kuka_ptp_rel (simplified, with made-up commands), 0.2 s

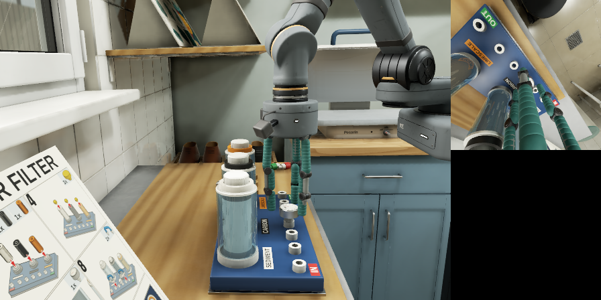R joints -25 -11 30 116 -8 39 107, 473 268 930, 0 2 -100, -99 -12 0, 54. Torso joints 792. Base. Camera 540 948 1207, 8 -97 -24, -100 -7 -3

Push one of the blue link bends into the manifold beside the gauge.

PTP_REL {A1 1.64, A2 -0.60, A3 -10.44, A4 8.38, A5 -0.75, A6 -0.90, A7 -1.51}
GRIP(93.9)
